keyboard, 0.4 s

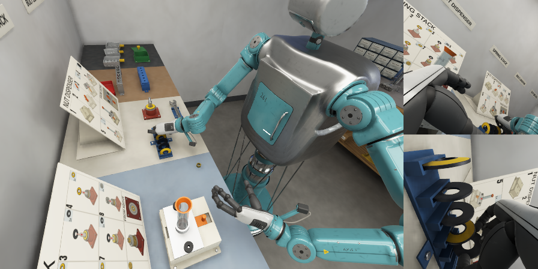R -144 600 634, -38 69 61, -92 -20 -35, 27, tips 16 18 107, 17 76 108, 6 44 69. L 143 486 288, -39 6 92, 90 21 37, 96, tips 15 12 123, 21 -106 124, 4 -106 125. Base. Camera 641, 7 69 72, 100 -10 0

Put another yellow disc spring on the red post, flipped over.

R> a5 r37 w11 k10 q1 l5 x15 middle 0 0 -3
